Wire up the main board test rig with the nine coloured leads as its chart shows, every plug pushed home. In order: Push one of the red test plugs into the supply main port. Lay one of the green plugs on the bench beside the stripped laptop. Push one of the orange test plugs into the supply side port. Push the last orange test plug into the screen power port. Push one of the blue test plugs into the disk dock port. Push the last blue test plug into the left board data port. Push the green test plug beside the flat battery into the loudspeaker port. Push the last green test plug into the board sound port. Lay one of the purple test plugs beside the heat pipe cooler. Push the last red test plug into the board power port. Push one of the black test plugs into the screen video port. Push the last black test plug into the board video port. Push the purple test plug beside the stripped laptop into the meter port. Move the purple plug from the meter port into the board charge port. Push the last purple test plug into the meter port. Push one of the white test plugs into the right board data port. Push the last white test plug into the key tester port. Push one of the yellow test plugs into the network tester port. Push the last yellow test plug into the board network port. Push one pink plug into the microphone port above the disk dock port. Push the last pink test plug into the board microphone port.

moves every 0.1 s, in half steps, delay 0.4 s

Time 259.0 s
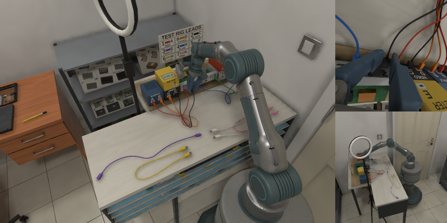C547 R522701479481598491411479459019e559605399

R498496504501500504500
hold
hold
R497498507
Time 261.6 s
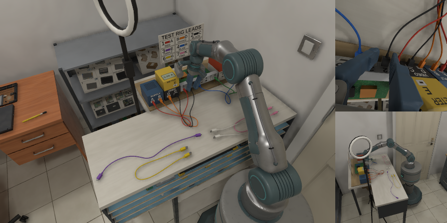C547 R521698480482598492411480459030e560604398

R511490478
hold
hold
R497494475503520498530
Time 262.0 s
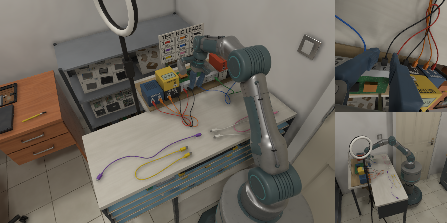C547 R527690472482598493411480459030e564595389

R498490451504542495500
R496486430504556495500
R497488425503564493500
R496490423503568493500
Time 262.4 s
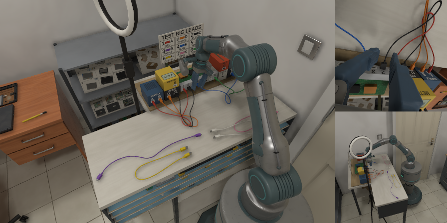C547 R527690471482598493410480460030e564593387

R496490420502570492500
R498496419500570493500
R498506419500568493500
R498518419497568492500
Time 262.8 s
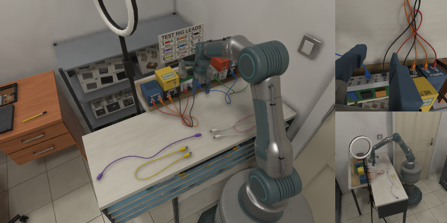C547 R527688457485599502401485501060e565583371

R496526420495568493500
R498532419495570493500
R498536419495568493500
R498536423495564496500
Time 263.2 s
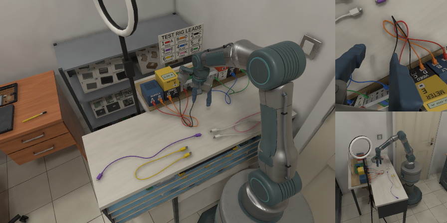C547 R526688440494599508414490549060e565578358

R498532431493558497500
R499524445496546498500
R499518460496534498500
R501508477497518499500
